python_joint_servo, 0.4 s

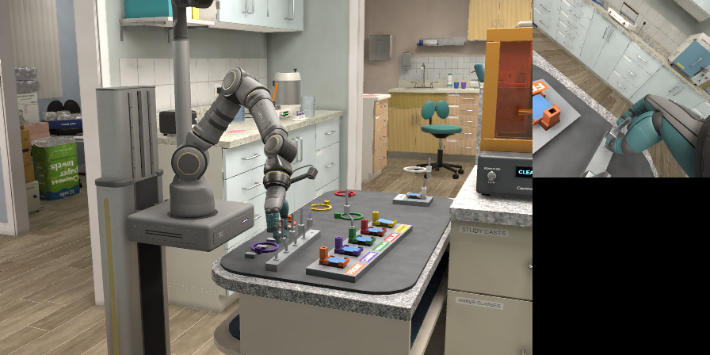R joints -25 31 -58 109 -8 29 76, 457 -258 86, 18 0 -98, 0 -100 0, 15, tips 12 20 105, 12 59 106, 6 36 62. Torso joints 476. Base. Camera 973 -1457 481, -41 89 -19, 91 42 -1
arm.servo_j([-0.440, 0.548, -1.014, 1.901, -0.132, 0.505, 1.331])
arm.gripper.move(0.015)
arm.move_thumb(0.012, 0.020, 0.105)
arm.move_index(0.012, 0.059, 0.106)
arm.move_middle(0.006, 0.036, 0.062)
torso.move(0.476)
base.move(0.000, 0.000, 0.000)

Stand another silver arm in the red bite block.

arm.servo_j([-0.429, 0.568, -1.000, 1.903, -0.122, 0.486, 1.336])
arm.move_thumb(0.012, 0.021, 0.105)
arm.move_index(0.012, 0.057, 0.106)
